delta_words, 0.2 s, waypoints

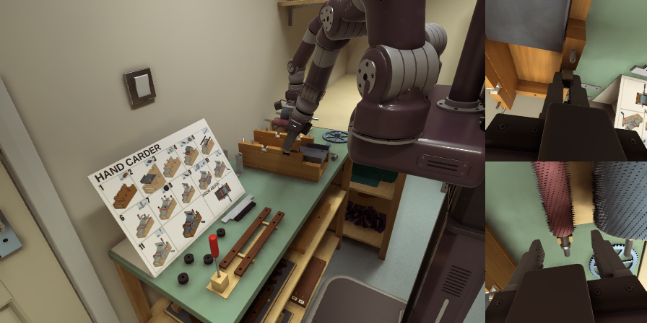R 219 454 1239, 1 100 0, 56 -1 83, 70. L 134 448 913, -33 92 18, -48 0 -88, 13. Base. Camera 581, -3 48 87, 100 7 0

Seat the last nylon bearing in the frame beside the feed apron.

R right 0 L down 4 tipaway 0 close 13 B500500500
